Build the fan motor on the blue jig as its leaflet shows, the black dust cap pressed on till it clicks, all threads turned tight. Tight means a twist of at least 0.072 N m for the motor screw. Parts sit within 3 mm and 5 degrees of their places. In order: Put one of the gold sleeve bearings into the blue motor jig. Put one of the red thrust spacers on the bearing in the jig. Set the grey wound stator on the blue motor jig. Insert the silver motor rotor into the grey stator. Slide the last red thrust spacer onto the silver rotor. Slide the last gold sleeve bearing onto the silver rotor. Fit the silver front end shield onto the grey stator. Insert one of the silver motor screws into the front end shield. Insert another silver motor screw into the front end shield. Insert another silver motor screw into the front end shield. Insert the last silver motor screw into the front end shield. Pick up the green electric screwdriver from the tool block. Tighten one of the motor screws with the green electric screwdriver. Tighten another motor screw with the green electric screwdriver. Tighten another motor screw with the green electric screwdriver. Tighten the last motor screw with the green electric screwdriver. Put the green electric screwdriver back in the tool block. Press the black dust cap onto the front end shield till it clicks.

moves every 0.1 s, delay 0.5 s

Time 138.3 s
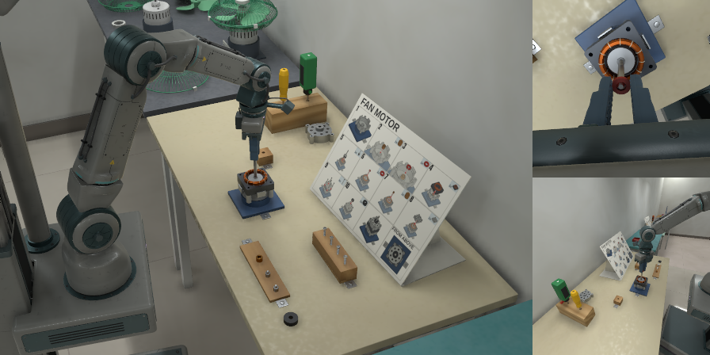C536 R491742604500600500489500401018e435643548

R500506500
R500502500
hold
hold
hold
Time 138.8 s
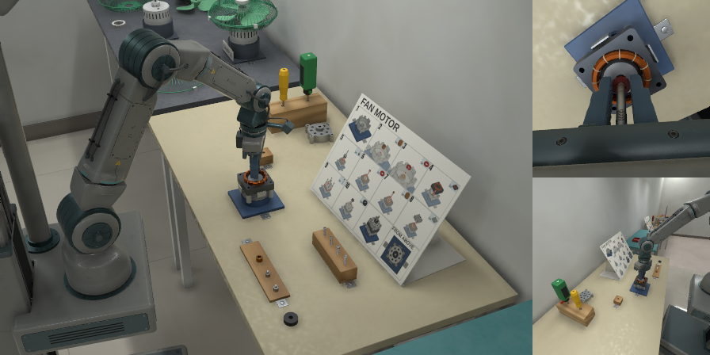C536 R491757604500600500489500401018e441646551

R500500500500500500510
R500500500500500500505
R500499499
R500493500
R500484500
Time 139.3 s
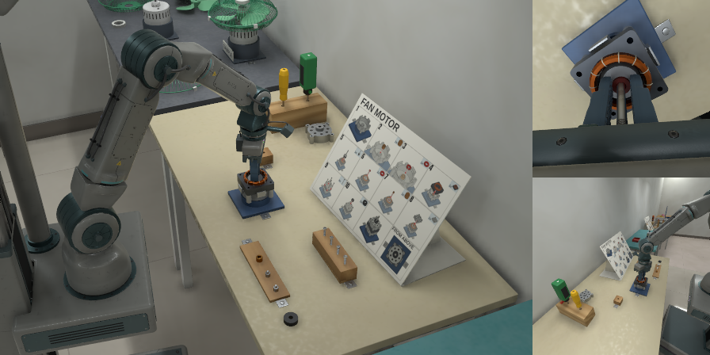C536 R491758603500600500489500401018e442647552

R500470500
R500460499
R499459499
R500465497500499500500
R501477485500497500500
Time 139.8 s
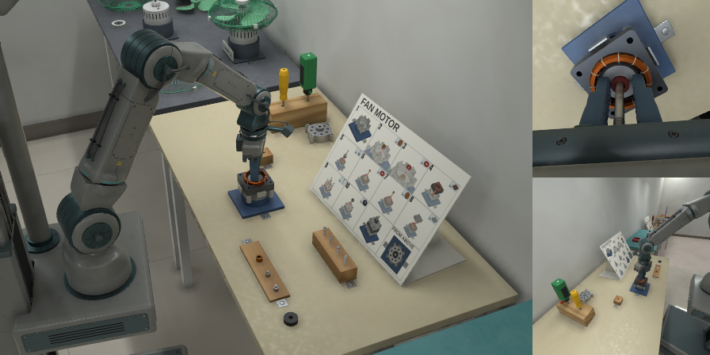C536 R491758603500600500489500401023e441646551

R501489471500496500503
R502502456499494500500
R503511448499492500500
R503518444500492501500
R503522444500492501500
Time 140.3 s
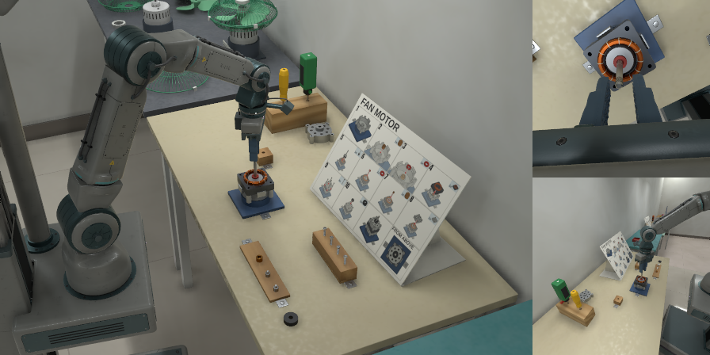C536 R491740603501600500489500401023e434642547

R503524445500492500500
R503527446500492500500
R503529448500492500500
R503531450499492500500
R503533455499492500500
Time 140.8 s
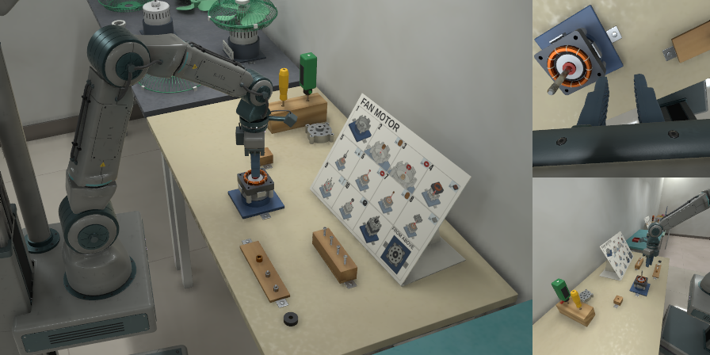C536 R492741582500600500501500400026e428638538

R502533461500492500500
R502528474500494500500
R501520487
R500510496499499499500
R500503499
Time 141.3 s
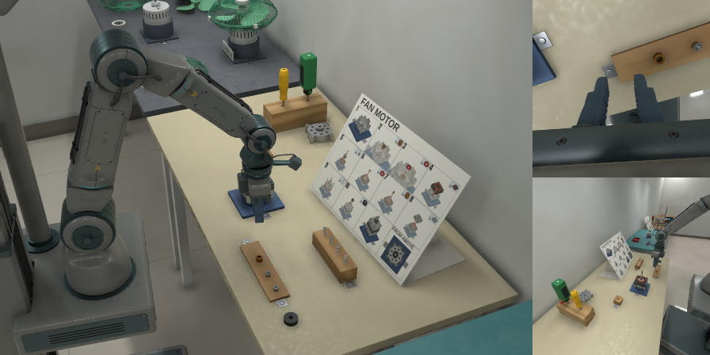C536 R494755555500600500515500401026e430639532

hold
hold
R499508500
R499515500
R499518500
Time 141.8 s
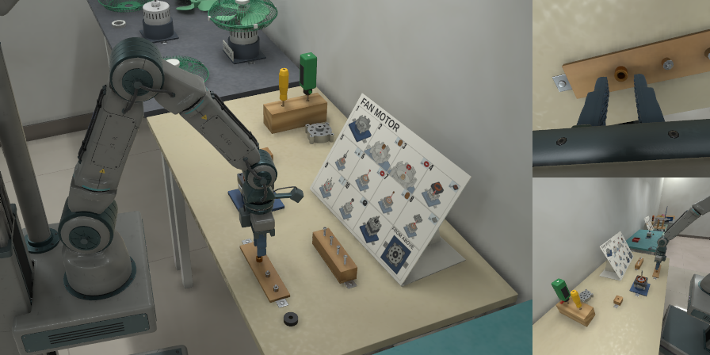C536 R494768543500600500523500403026e438641530

R500515500
R500509500
hold
R500500500
R500500500500500500474
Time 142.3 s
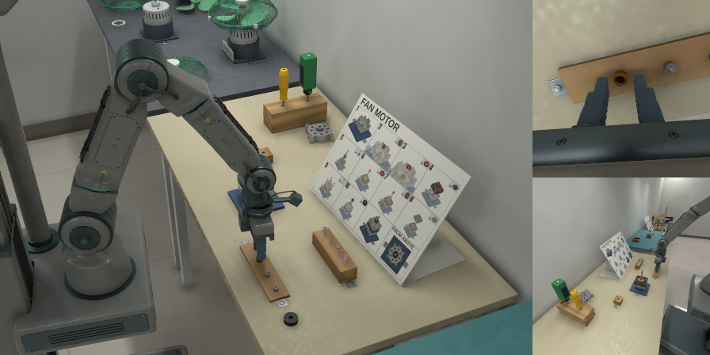C536 R494772543500600500523500403026e440642530

hold
hold
hold
hold
hold
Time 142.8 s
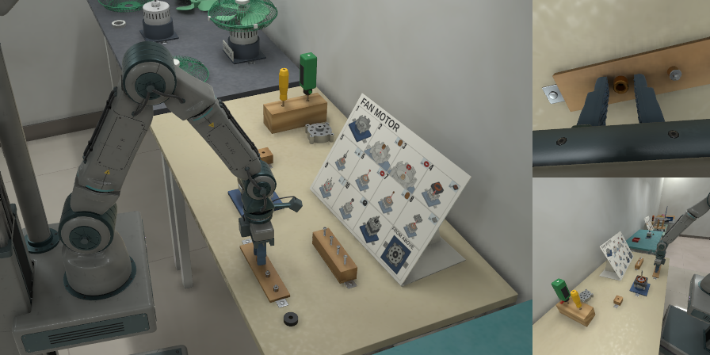C536 R494775543501600500523500403026e444644531

R499494500
R499486501
R499474506
R500464513
R499459523
R498459531
R498462538
R498465542
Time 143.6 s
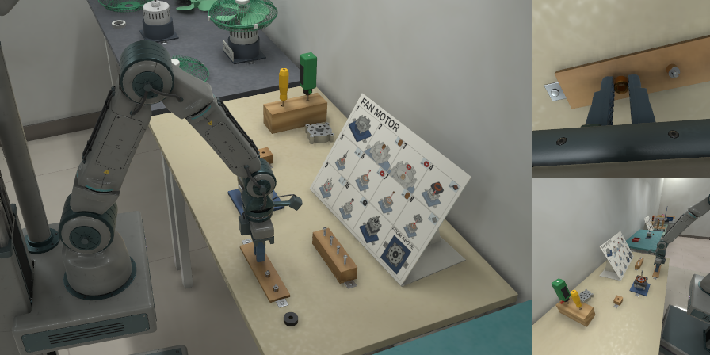C536 R494772543500600500523500403015e442643531

R499469545
R498472546
R498475548
R498477549
R498479550
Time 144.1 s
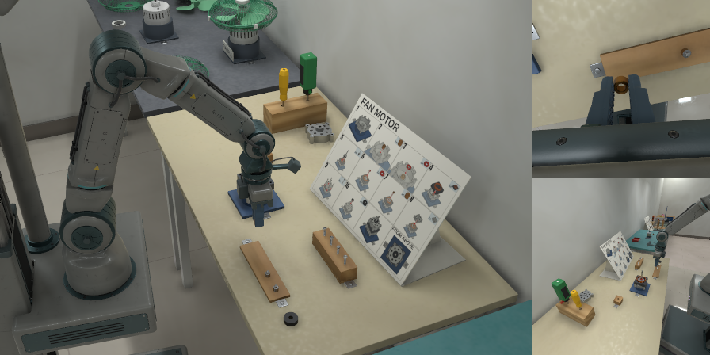C536 R493753555501600499523499403015e429638532

R498480550
R498484548
R498489543
R499497531
R500501519
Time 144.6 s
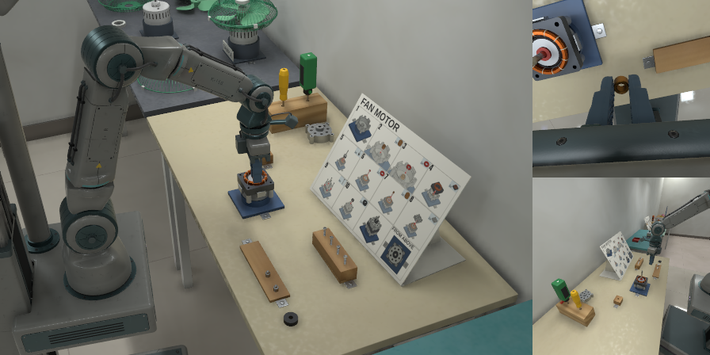C536 R492739579501600499523499403015e427638537

R500503508
hold
hold
hold
R500506500
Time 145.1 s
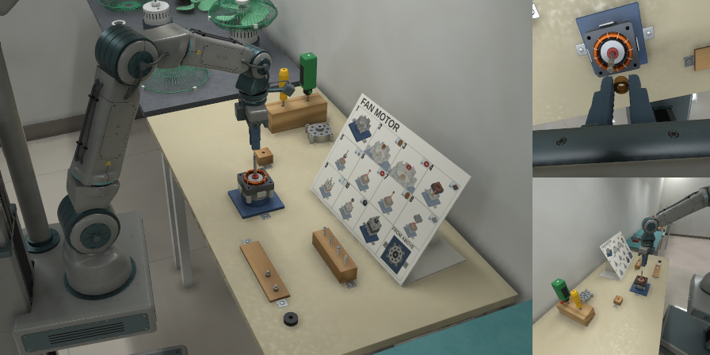C536 R491732602500600499523499403015e432641544

R500513500
R501516501
R501514500
R500511500
R500512499
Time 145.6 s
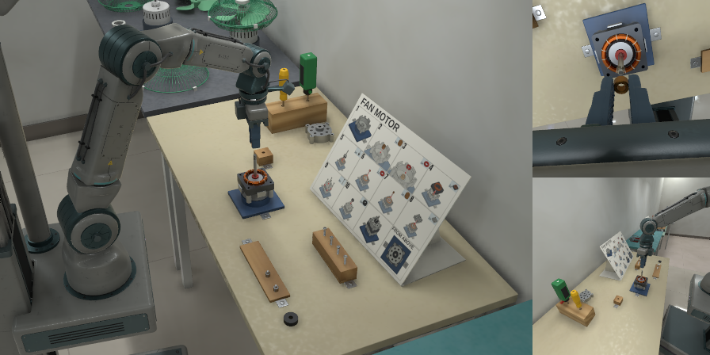C536 R491733604501600500523500403015e433641545

R500519500
R500527500
R500531500
R500529499
R500522499
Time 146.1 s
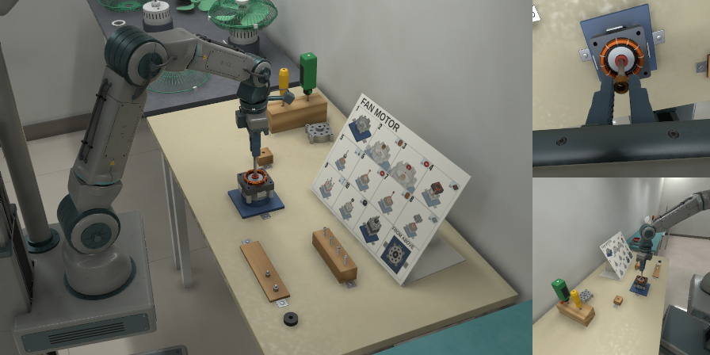C536 R491740604500600500523500403015e435642547

R500514500
R500506500
hold
hold
R500500500500500500510
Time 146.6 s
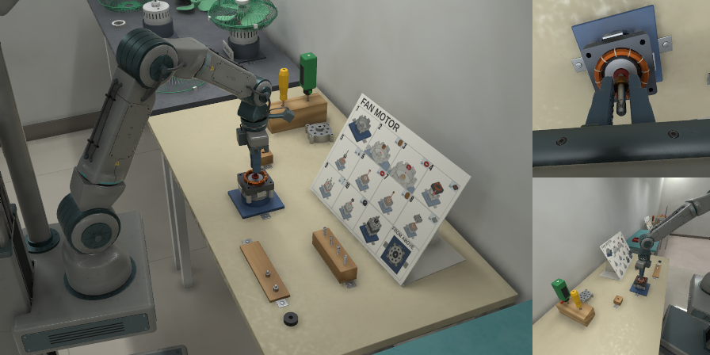C536 R491753604500600500523499403015e440645550

R500500500500500500508
hold
hold
hold
R500495500
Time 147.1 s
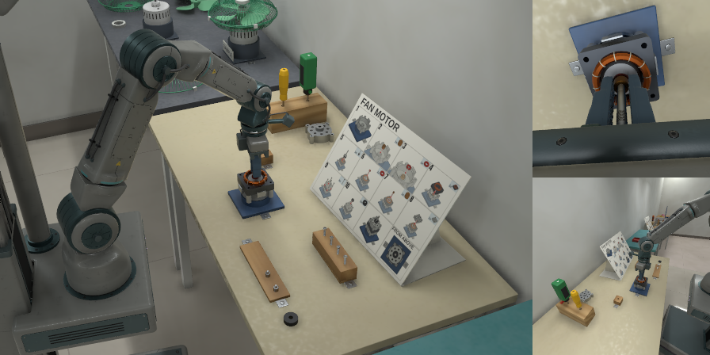C536 R491756604500600500523500403015e441646551

R500489500
R500478500
R499469500
R499464500
R499465499500500500517
R501474499
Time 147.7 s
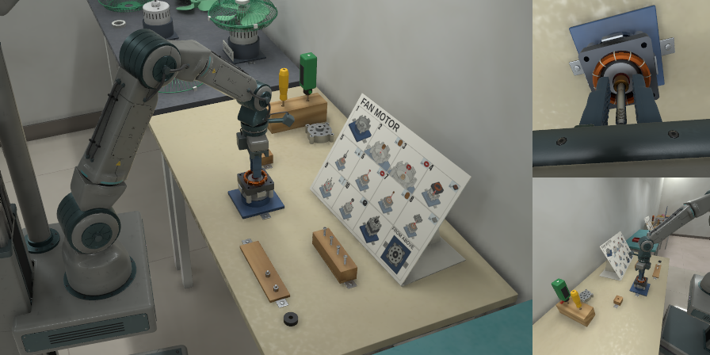C536 R491755604500600500523500403023e441646551

R500483499
R500492500
hold
hold
hold
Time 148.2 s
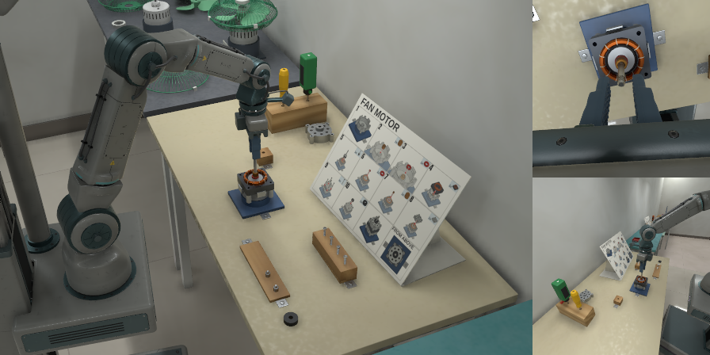C536 R491739604501600500523500403037e435642547

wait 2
B504500503
B516500513
B532501528
R502501501 B547502541
R501501502 B554502546
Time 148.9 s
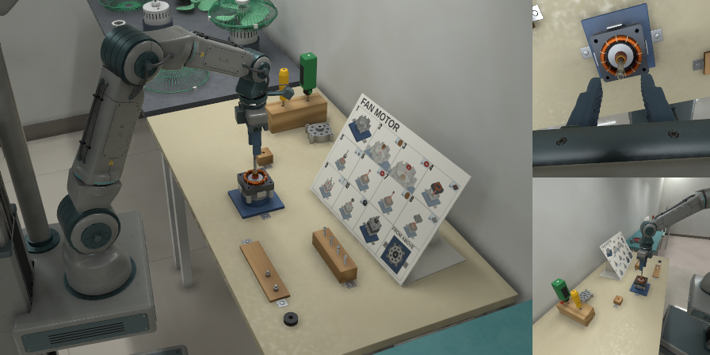C536 R491736604501600500523500403040e434642546

B553502544
B544502537
B530501526
hold
R500499498
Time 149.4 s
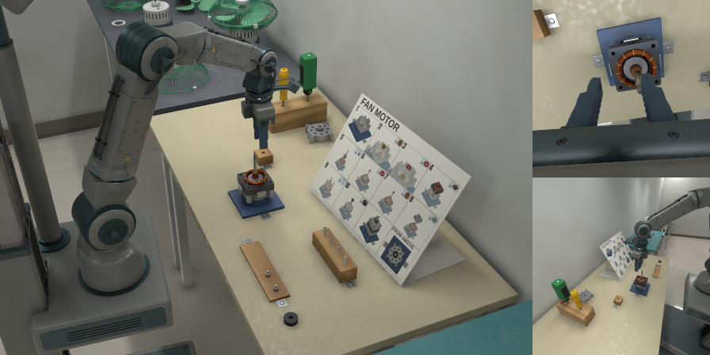C536 R496736613501600500529500404040e442642552

hold
hold
hold
hold
R500499500
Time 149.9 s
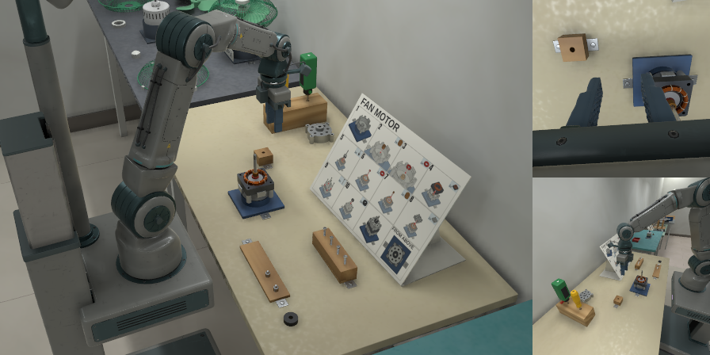C536 R504736631500600500540499408040e457642564

R502496503500499500500
R505493508500498499500
R513495520501496499500
R522502532501494498500
R528511541502493498500
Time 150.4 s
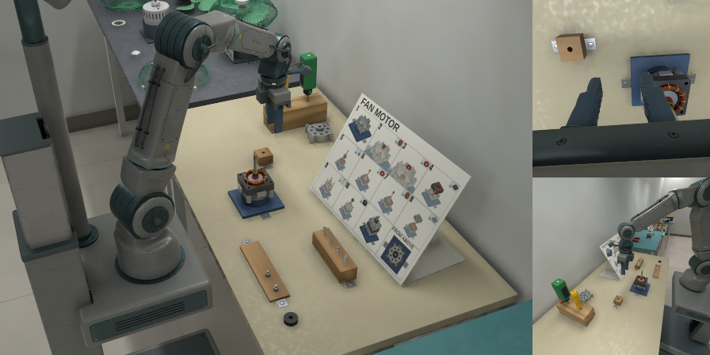C536 R504736630501600500539500408040e457642563

R529516545502492498500
R530519545502492497500
R531522545502492497500
R530524545502492497500
R530525544503492497500
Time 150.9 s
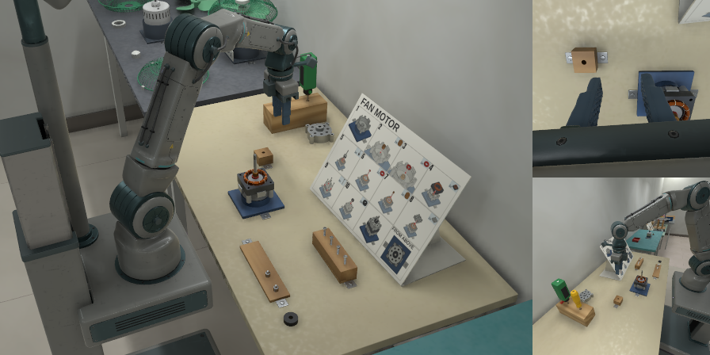C536 R510735639503600501545500411040e461645568

R529526544503492497500
R528527543502492497500
R526528540502492497500
R522527535502493497500
R516522524502495498500
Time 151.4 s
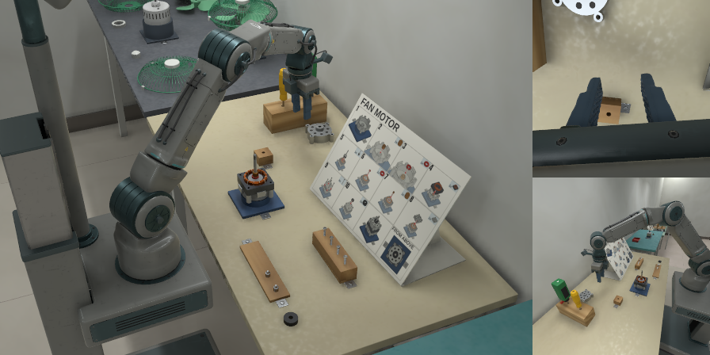C536 R525746662506600504557500418040e476661585

R509516514502497498500
R505508506501498499500
hold
hold
hold
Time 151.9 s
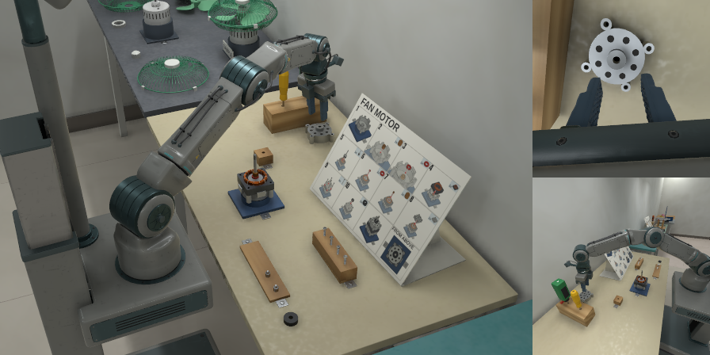C536 R538759682509599508568500426040e485686602

hold
hold
R499504500
R499510499
R499516499
R500519499
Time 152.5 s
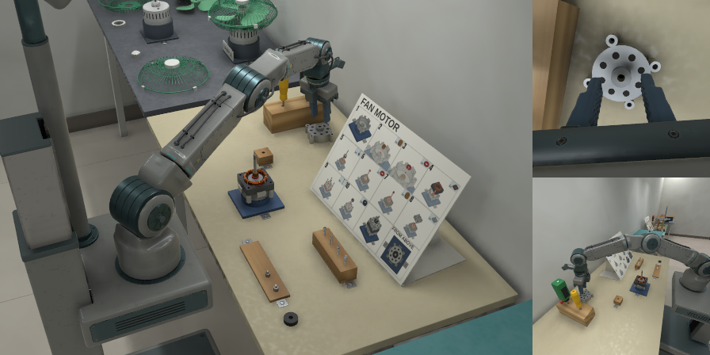C536 R539763684510599509569500428040e486692605

R500516500
R500513500
hold
R500502500
hold
R500500500500500500460
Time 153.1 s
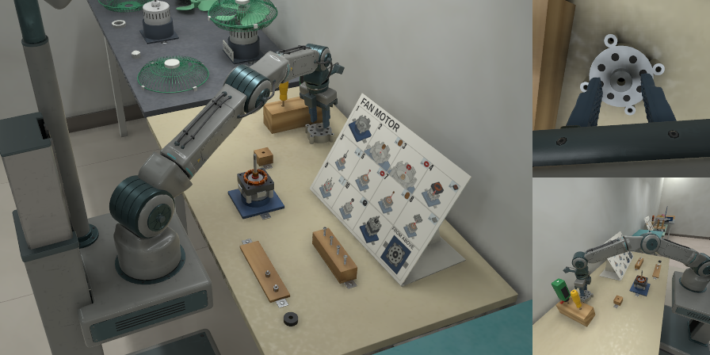C536 R539768684510599510569500428040e487693605

hold
hold
hold
hold
hold
R499493499
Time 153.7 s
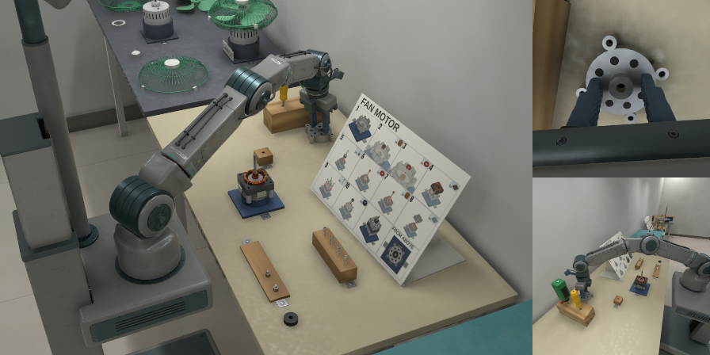C536 R539772684510599510569500428040e487695605

R498484498
R495470492500498500500
R491461484500497500500
R485457473500497500500
R480460466500497500500
R476465460500497500500
R475469457500496500500
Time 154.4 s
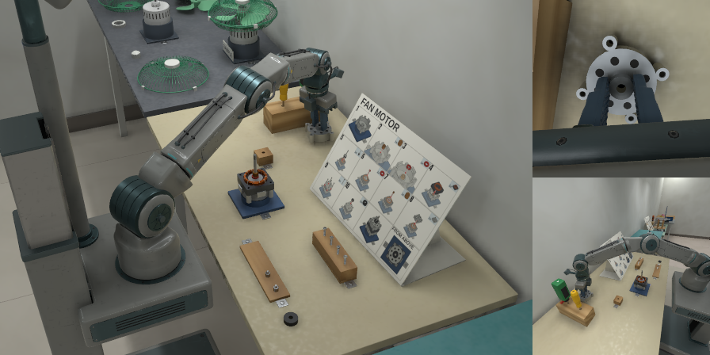C536 R539769684510599509569500428025e486693605

R473472455500496500500
R473475455499497501500
R472478454499497501500
R472480453499497501500
R471482452500496500500
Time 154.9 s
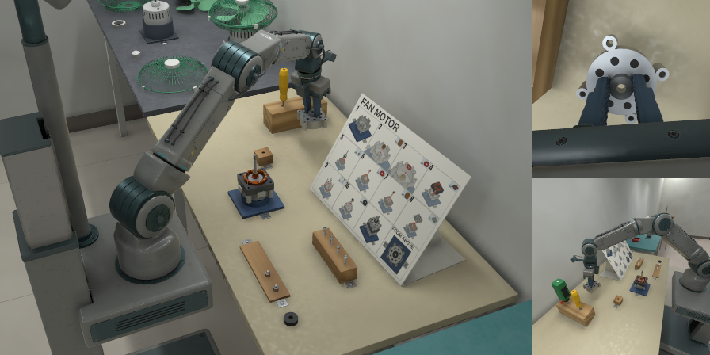C536 R531750670510599511573500432025e481669591

R471483452500496500500
R471485452500496500500
R471486452499497501500
R471488452499497501500
R471490452499497501500
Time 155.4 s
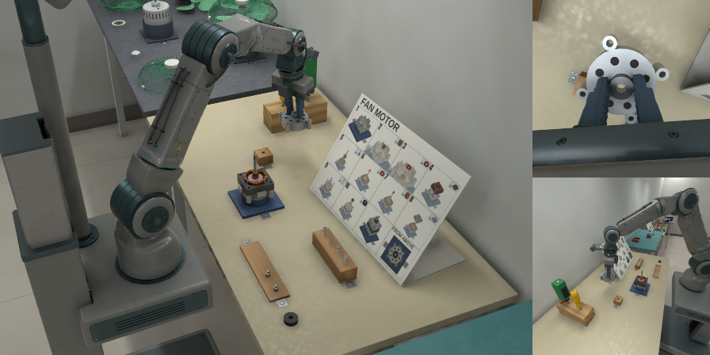C536 R517738647509599511577500436025e467648570

R472493454500496500500
R475496458500497500500
R482500469500498501500
R489503481
R496503492
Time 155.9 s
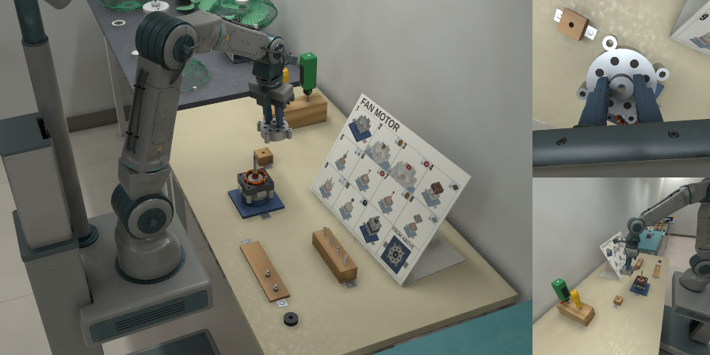C536 R502730623509599511581500441025e447637552

R499501498499499500500
hold
hold
R500507500
R500515500
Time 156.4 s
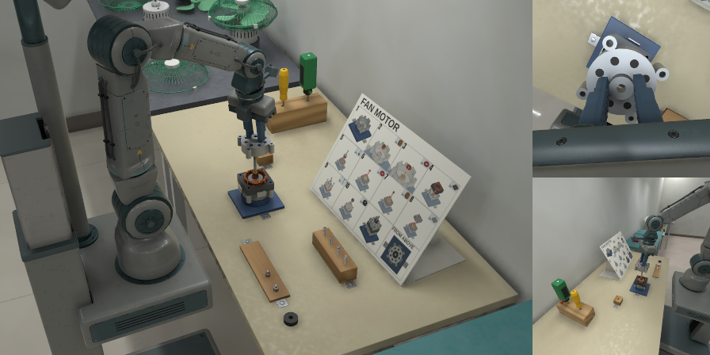C536 R492729604508599512583500445025e429634541

R500521501
R500521501
R500518500
R500517500
R500521500
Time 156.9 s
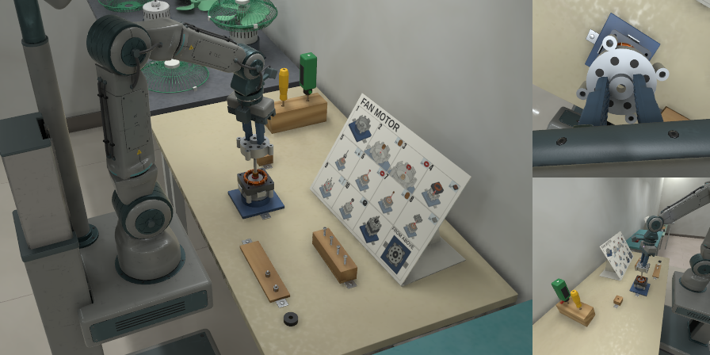C536 R491730604508599511584500446025e429634541

R500526500
R500524499
R500518499
R500512499
R500509500
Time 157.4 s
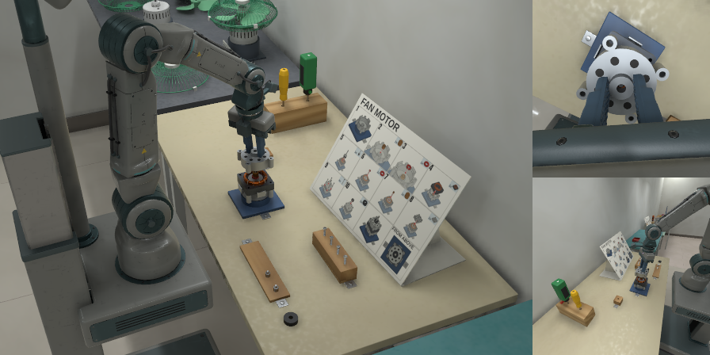C536 R491740604507599511584500446025e435634544

R500505500
hold
hold
R500501500500500500510
R500501500500500500509
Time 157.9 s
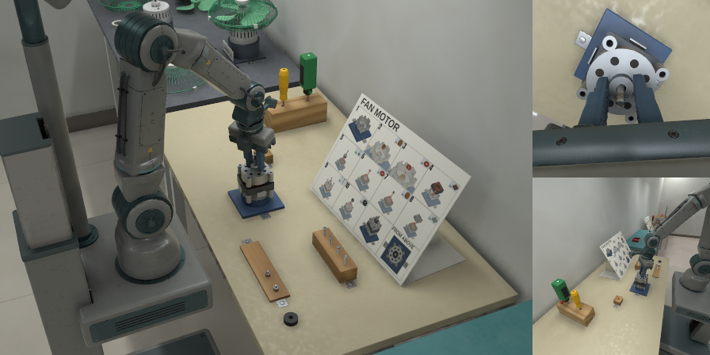C536 R491751604507599511584500446025e441635547

hold
hold
R500496500
R500489500
R500477500
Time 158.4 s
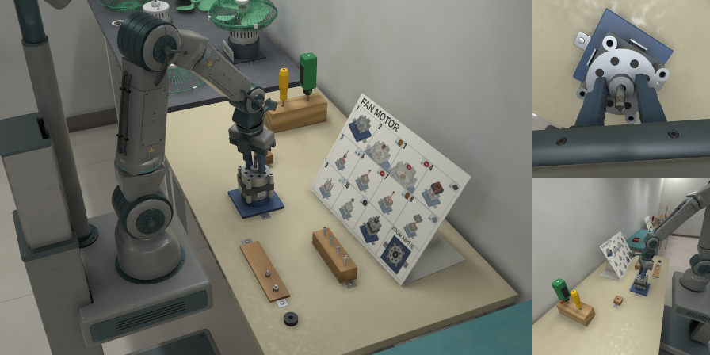C536 R491752604507599511584500446034e442635548

R499466500
R502465496500502500500
R508473490500505501500
R519486480499510502500
R530497469498514502500
R537506460498517503485
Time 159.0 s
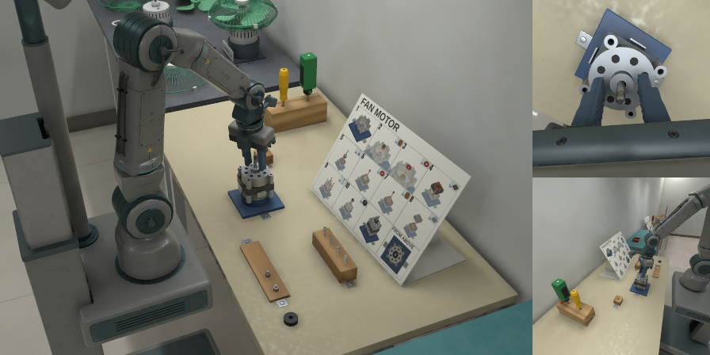C536 R491748604507599511584500446034e439635546

R540512457498518503500
R540516456498519503500
R539519457498519502500
R538520457498519502500
R538522458497519503500
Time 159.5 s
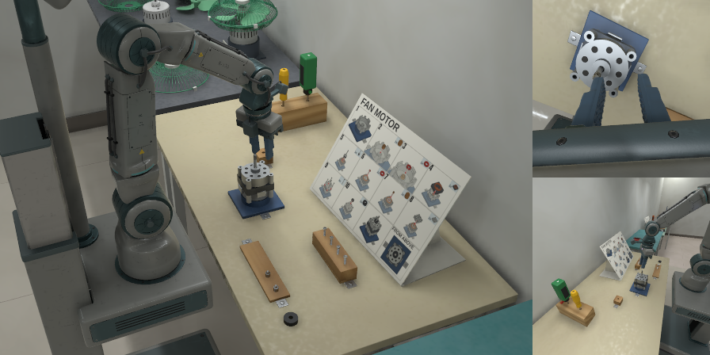C536 R498737596507599509577501436034e434634543

R537524460497519503500
R535525463498518502500e540512496
R527522470499515501500
R518518480499510501500
R508512490499505501500
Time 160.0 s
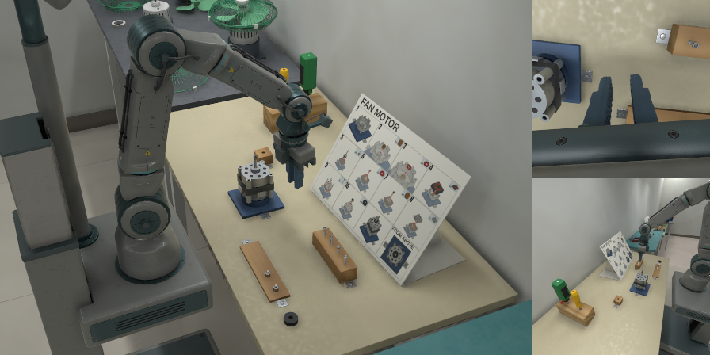C536 R518745575504600505551502414019e448636544

R503506497499502500500
hold
hold
hold
R500506501
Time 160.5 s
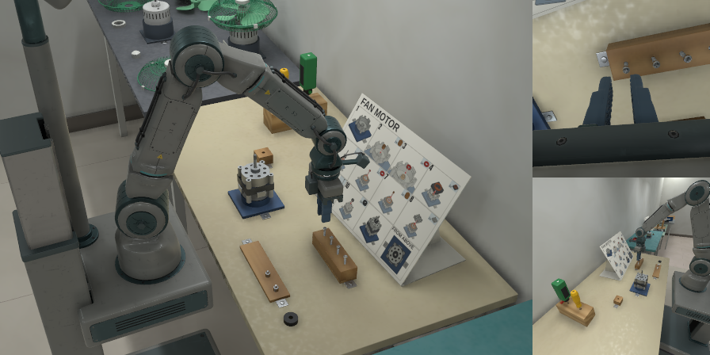C536 R533757558500600501526501403019e466641543

R499512501
R499516500
R500514500
R500508500
hold
